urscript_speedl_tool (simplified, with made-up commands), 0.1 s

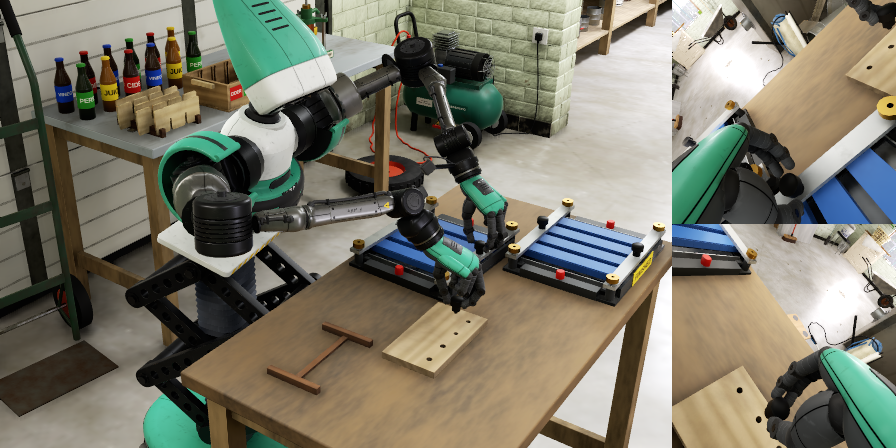R 222 853 1371, 0 100 0, 98 0 -20, 16, tips 15 30 124, 24 62 125, 6 62 125, -10 43 56, -22 41 51. L 304 868 1622, -1 100 -1, -69 0 72, 32, tips 15 -23 124, 24 -70 126, 6 -70 125, -10 -40 65, -21 -39 59. Base. Camera 940, 0 45 89, 100 0 0

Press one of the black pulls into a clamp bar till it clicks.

right: speedl(in_tool([0.193, -0.084, -0.056, -0.01, 0.00, -0.04]), a=5)
right: rq_move(252)
right: set_thumb([0.000, 0.000, 0.000])
right: set_index([0.000, 0.000, 0.000])
right: set_middle([0.000, 0.000, 0.000])
right: set_ring([0.000, 0.000, 0.000])
right: set_little([0.000, 0.000, 0.000])
left: speedl(in_tool([0.003, 0.003, -0.114, 0.00, 0.00, 0.00]), a=5)
left: rq_move(148)
left: set_thumb([-0.001, 0.049, 0.000])
left: set_index([-0.005, -0.045, 0.000])
left: set_middle([0.000, -0.045, 0.000])
left: set_ring([0.000, 0.000, 0.000])
left: set_little([0.000, 0.000, 0.000])
set_base([0.000, 0.000, 0.00])
